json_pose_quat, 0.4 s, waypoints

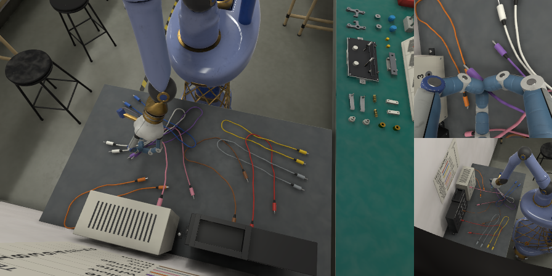R 511 -89 83, 44 -29 -85, -71 47 -52, 1, tips 0 -7 130, 8 4 133, -9 4 133. Base. Camera 727 165 809, -39 -7 -92, -22 98 2
{"arm": {"position": [0.511, -0.089, 0.083], "rotation": [0.129, -0.456, 0.847, -0.240], "gripper": 0.001, "thumb": [0.000, -0.007, 0.130], "index": [0.008, 0.004, 0.133], "middle": [-0.009, 0.004, 0.133]}, "base": [0.000, 0.000, 0.000]}

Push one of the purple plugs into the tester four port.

{"arm": {"position": [0.535, -0.070, 0.133], "rotation": [0.189, -0.512, 0.819, -0.177], "gripper": 0.000, "thumb": [0.000, 0.001, 0.125], "index": [-0.008, -0.005, 0.120], "middle": [0.008, -0.004, 0.120]}}
